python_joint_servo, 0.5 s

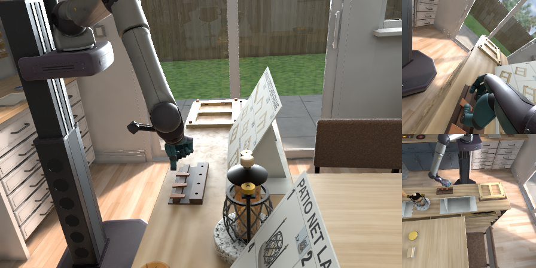R joints 45 81 -10 64 -141 -69 22, 407 -313 50, 0 0 -100, 11 99 0, 16, tips 17 25 107, 17 68 107, 6 43 74, -10 40 66, -22 39 59. Torso joints 917. Base. Camera 518 -1178 552, -3 91 -42, 100 0 -7
arm.servo_j([0.790, 1.407, -0.168, 1.119, -2.468, -1.205, 0.391])
arm.gripper.move(0.016)
arm.move_thumb(0.017, 0.025, 0.107)
arm.move_index(0.017, 0.068, 0.107)
arm.move_middle(0.006, 0.043, 0.074)
arm.move_ring(-0.010, 0.040, 0.066)
arm.move_little(-0.022, 0.039, 0.059)
torso.move(0.917)
base.move(0.000, 0.000, 0.000)

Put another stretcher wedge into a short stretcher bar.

arm.servo_j([0.790, 1.408, -0.168, 1.118, -2.469, -1.205, 0.392])
arm.gripper.move(0.060)
arm.move_thumb(0.018, -0.008, 0.124)
arm.move_index(0.015, 0.102, 0.125)
arm.move_middle(0.006, 0.043, 0.075)
